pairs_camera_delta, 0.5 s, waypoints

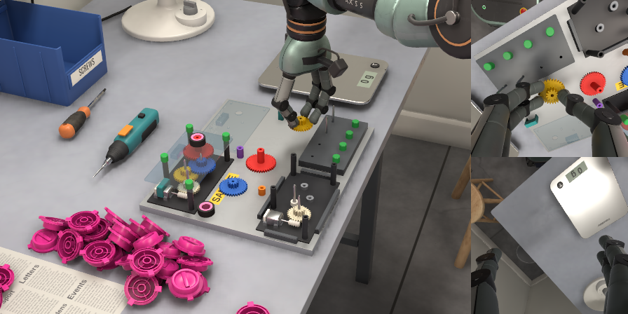R 233 -403 1419, 4 81 59, -83 35 -43, 126, tips 0 -75 146, 12 74 147, -12 74 147. L 109 -68 1211, 2 81 58, -81 36 -47, 17, tips 0 19 145, 12 -15 147, -12 -15 146. Base. Camera 735, -4 -81 -59

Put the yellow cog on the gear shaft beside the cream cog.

R: position x=+0 y=+0 z=+0 rotation rx=+0.1 ry=+0.0 rz=+0.0 | L: position x=-17 y=+63 z=-103 rotation rx=-0.2 ry=+0.1 rz=-0.1 grip=-15 thumb thumb_x=+0 thumb_y=-12 thumb_z=-5 index index_x=+0 index_y=+10 index_z=-4 middle middle_x=+0 middle_y=+9 middle_z=-3 | base forward=+0 left=+0 turn_left=+0.0
